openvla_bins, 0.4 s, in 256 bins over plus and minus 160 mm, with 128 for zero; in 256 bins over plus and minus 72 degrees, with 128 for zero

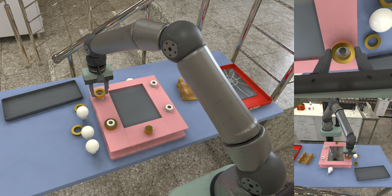R -198 -25 946, -8 70 71, -92 22 -32, 47. Base. Camera 1626, 8 -70 -71

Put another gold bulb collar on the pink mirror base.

127 137 136 128 128 128 86 128 128 128
